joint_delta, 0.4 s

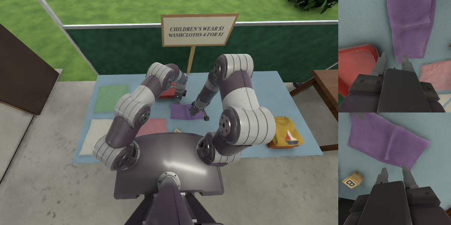R joints 1 10 62 101 26 1 -60, 341 -194 94, 11 0 -99, 53 -84 6, 42. L joints -34 60 15 67 3 40 -77, 458 -90 81, -5 0 -100, -94 33 4, 45. Torso joints 747. Base. Camera 2 -3 841, 42 -1 -91, -3 -100 0

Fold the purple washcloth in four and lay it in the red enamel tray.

R474443595450555497547500 L482524489469503521338500 B500500500
